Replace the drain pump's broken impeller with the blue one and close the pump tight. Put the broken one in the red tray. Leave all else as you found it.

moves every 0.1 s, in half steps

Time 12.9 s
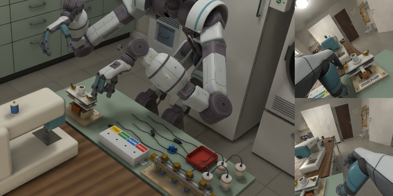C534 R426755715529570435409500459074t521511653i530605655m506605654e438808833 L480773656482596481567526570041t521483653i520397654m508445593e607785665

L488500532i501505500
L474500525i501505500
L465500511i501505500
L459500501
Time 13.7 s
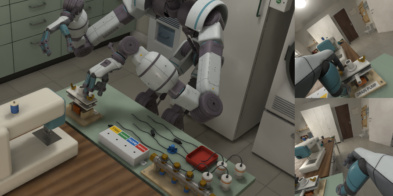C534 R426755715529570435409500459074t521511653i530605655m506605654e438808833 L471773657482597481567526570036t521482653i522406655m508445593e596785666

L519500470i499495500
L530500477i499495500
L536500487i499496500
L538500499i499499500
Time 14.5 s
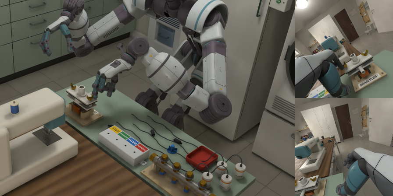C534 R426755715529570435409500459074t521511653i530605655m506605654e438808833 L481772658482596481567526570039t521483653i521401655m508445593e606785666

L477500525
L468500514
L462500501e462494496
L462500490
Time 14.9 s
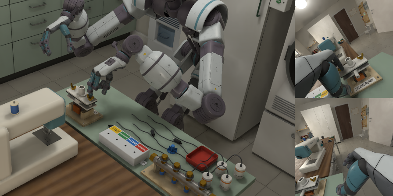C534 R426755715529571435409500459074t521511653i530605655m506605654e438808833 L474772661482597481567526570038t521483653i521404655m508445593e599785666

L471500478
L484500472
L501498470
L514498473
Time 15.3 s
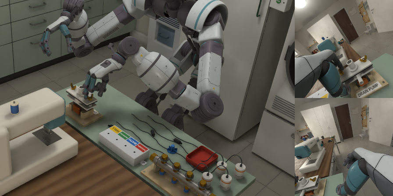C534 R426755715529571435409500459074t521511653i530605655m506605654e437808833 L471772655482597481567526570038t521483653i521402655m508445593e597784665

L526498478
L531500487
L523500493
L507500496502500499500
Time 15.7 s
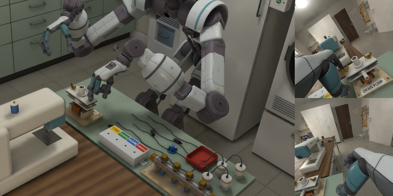C534 R426755715529570435409500459074t521511653i530605655m506605654e437808833 L476772653482597481567526570038t521483653i521402655m508445593e603784665

L489498491505500496500
L479496481508500494500
L483496483505500493500
hold
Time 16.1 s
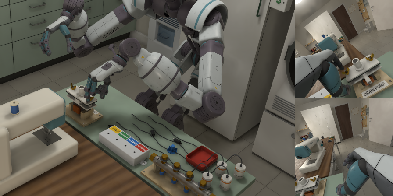C534 R426755715529571435409500459074t521511653i530605655m506605654e437808833 L473772650486598485568521571038t521483653i521402655m508445593e598782664

L500500500500500500500
L501500502
L500500500t500499501i500502500
L497498497503500497500t500495501i500506500
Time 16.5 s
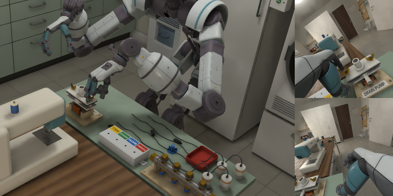C534 R426755715529571435409500459074t521511653i530605655m506605654e437808833 L474772650486598485568521571038t521483653i521402655m508445593e598782664

L495498494506498495500t500495500
L492496494508494494500t500495500i500506500
L492496494508488494500t500496500i501506500
L493494495506480495500t500496500i501506500
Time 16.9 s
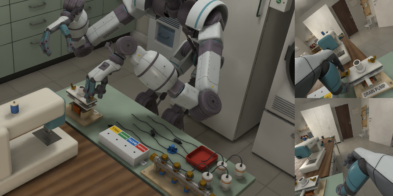C534 R426755715529571435409500459074t521511653i530605655m506605654e437808833 L472771649491599490564514575028t521476654i522411655m508446593e594781664

L495496494505474496500t501496500i501506500
L493494495505472496500t500495500i500506500e463486500
L495494494505472496500t500495500i500506500
L496496495505476496500t500495500i501506500
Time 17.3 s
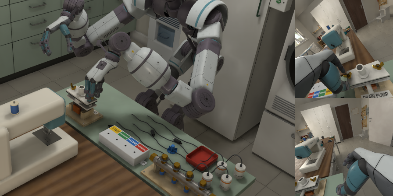C534 R426755715529571435409500459074t521511653i530605655m506605654e438808833 L471770648495600492548510587019t521471654i523418655m508446593e586778664

L497498497505480496500t500495500i501506500
L497496497503486497500t500495500i501506500
L496498498502490499500t500495500i501506500
Lt500495500i501506500
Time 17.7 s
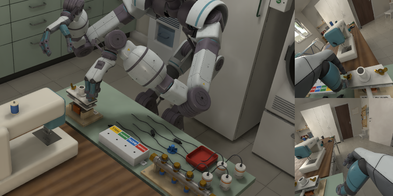C534 R426755715529571435409500459074t521511653i530605655m506605654e438808833 L471769648497600494540507591009t522465654i524425655m508445593e581778664

L500500500t500494500i500506500
Lt500494500i500506500
Lt500494500i501506500
Lt500494500i501506500
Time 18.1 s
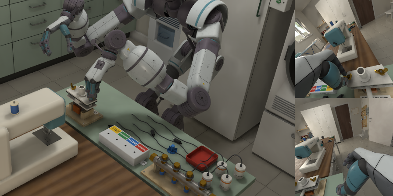C534 R426755715529571435409500459074t521511653i530605655m506605654e438808833 L471769648497600494540507591000t522458654i525432656m508445593e581778664

Lt500494500
Lt500494499
Lt500496499i500504499m500500499
Lt500492497i501508497m500500497
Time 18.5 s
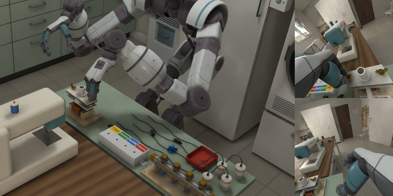C534 R426755715529571435409500459074t521511653i530605655m506605654e438808833 L471769648497600494540507591000t521456654i525434655m508445593e581778664

Lt501488496i502513496m500501496
Lt501487496m500500496
L500498500m500500496
L501482502m500500496
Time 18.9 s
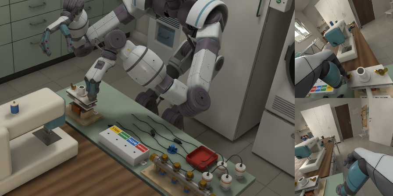C534 R426755715529571435409500459074t521511653i530605655m506605654e438808833 L471769648497600494540507591000t521455653i525435655m508446587e581778664

L507468502m500500496
L529468507500508500500
L557482514500516500500m500500496
L588500523500524500500
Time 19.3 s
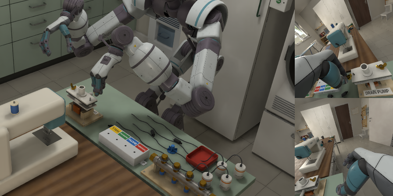C534 R426755715529570435409500459074t521511653i530605655m506605654e438808833 L479764650496600493547508588000t521455653i525435655m508446583e585776663

L601514527500528500500m500500496e620518495
L597544525502526499500e627526504
L578574520502520499500m500499498e619534517
L544600512502512499500e594542527
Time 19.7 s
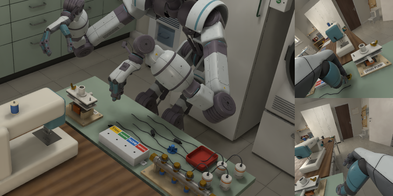C534 R426755715529570435409500459074t521511653i530605655m506605654e438808833 L495772654496600494559508580000t521455653i525435655m508445580e610782664

L517610504e566542531
L503600500e542536527
L500580500e528530521
L500554500e519520513
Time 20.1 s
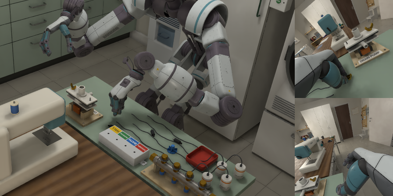C534 R426755715529570435409500459074t521511653i530605655m506605654e438808833 L498794655496600494561507579000t521455653i525435655m508445579e620789669

L501536502
L500516500
hold
hold
hold
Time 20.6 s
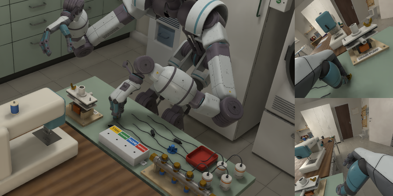C534 R426755715529570435409500459074t521511653i530605655m506605654e437808833 L498797655496600494561507579000t521455653i525435655m508445579e622791670

L500500500500498500500t501494498i501506498
Lt500499500i500499500
Lt500501500
L500498500500502500500
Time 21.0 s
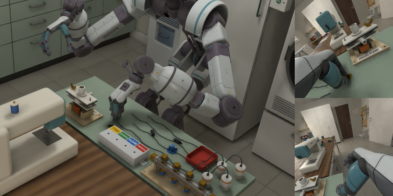C534 R426755715529571435409500459074t521511653i530605655m506605654e437808833 L498797655496600494560507579000t521456654i525433656m508445579e621791670

Lt500501500i500501500
L500496500t500501500i500499500
L500482500t500505500i499495500m500500501
L500462500t500508499i498486500m500501506
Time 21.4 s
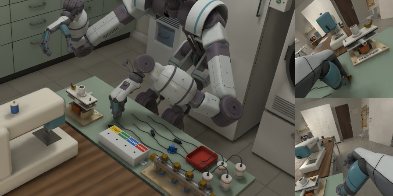C534 R426755715529571435409500459074t521511653i530605655m506605654e437808833 L498795655496600494561507579000t521458654i525435655m508445579e621791670

L500432500t501511499i498481499m500502509
L500408500t501510500i498482500m500501509
L498390501t501510500i499490499m500502505e456454470
L491388505t500510500i499493499m500500503e446450470
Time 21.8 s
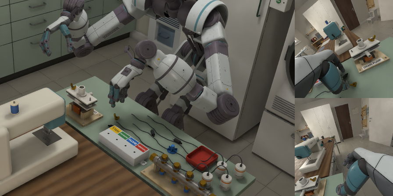C534 R426755715529571435409500459074t521511653i530605655m506605654e437808833 L497775655495600494561508579021t522472653i523414655m509447590e615784666

L471396512498500501500t500511500i499493499m500499503e428454474
L446412520497504503500t500511500i499490500m500499502e424446473
L418444530492506506500t500508500i499491500m500499502e425446477
L402474536489508509500t500504500e424470491
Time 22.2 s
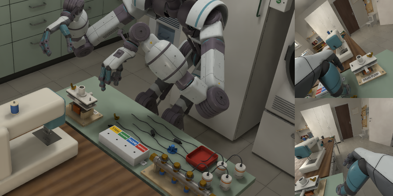C534 R426755715529571435409500459074t521511653i530605655m506605654e438808833 L485760659493599491563512577039t521484653i521403655m509446592e600774660

L396500541489508509500t500501500e419500506
L393508541489508509500t500499500e417512513
L398510540489508509500t500498500e422512517
L405510536491506511500e432512516
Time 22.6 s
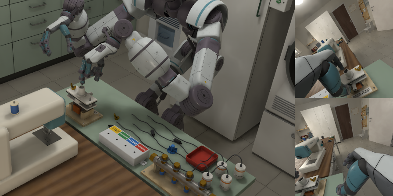C534 R426755715529571435409500459074t521511653i530605655m506605654e438808833 L466760666487598485566520573039t521483653i521402655m509446593e583774662

L428508527492504509500
L452508517494504505500
L477504509
L493502504500502503500
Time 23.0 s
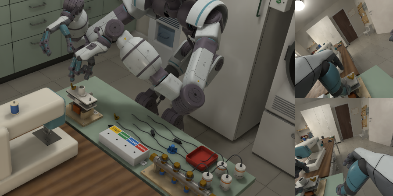C534 R426755715529571435409500459074t521511653i530605655m506605654e437808833 L454761671483597481567525570038t521482653i521402655m509446593e574775664

hold
hold
L497512503
L492526506
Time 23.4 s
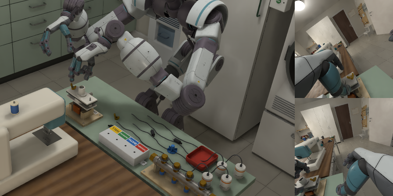C534 R426755715529571435409500459074t521511653i530605655m506605654e437808833 L454763671482597482567526570038t521482653i521402655m509446593e575775665

L488542508
L488548508
L492546506
L497534503
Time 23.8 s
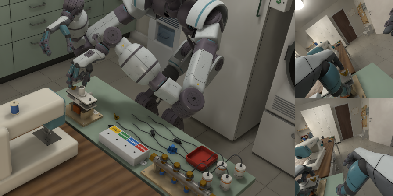C534 R426755715529571435409500459074t521511653i530605655m506605654e437808833 L452771673482597482567525570038t521482653i521402655m509446593e575781667

L506518500e513504500
L513508500
L524500500
L531500502
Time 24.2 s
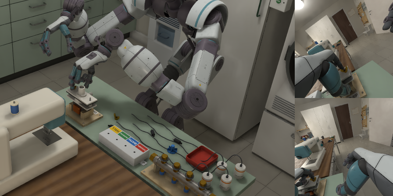C534 R426755715529570435409500459074t521511653i530605655m506605654e438808833 L455773673482597481567526570039t521482653i521401655m509446593e579782667

L535498510
L530498519
L517500530i500504500
L503500534
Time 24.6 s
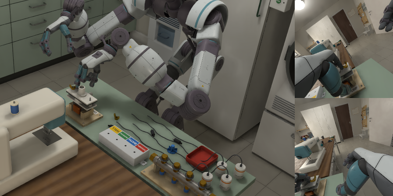C534 R426755715529571435409500459074t521511653i530605655m506605654e438808833 L460773677482597482567526570039t521482653i521399655m509446593e582783666

L486500530i501505500
L473500523
L464500513i501503500e464492504
L460500500
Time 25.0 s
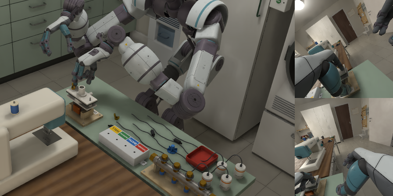C534 R426755715529571435409500459074t521511653i530605655m506605654e438808833 L455773680482597481567526570036t521482653i521405654m509446593e577783668

L463500484
L471500475i500497500
L487500469
L504500468i500494500
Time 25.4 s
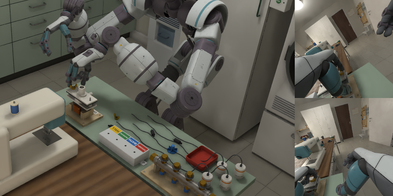C534 R426755715529570435409500459074t521511653i530605655m506605654e437808833 L450773676482597482567525570036t521482653i522406654m509446593e573781668

L521500472i499494500
L532500478i499494500
L538500489
L538500502i499499500e533498493
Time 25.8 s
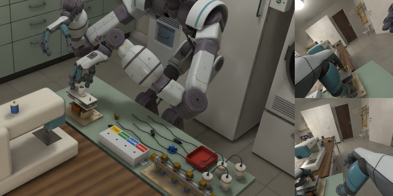C534 R426755715529570435409500459074t521511653i530605655m506605654e437808833 L456773673482597482567526570040t521482653i522398654m509446593e579782667

L534500515
L523500527i499503500
L509500532i499505500
L493500532i500506500
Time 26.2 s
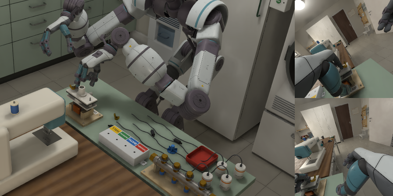C534 R426755715529571435409500459074t521511653i530605655m506605654e438808833 L460773677482597481567526570041t521482653i520397654m509446593e582783666

L478500527i501506500
L466500519i501506500
L460500505
L459500493
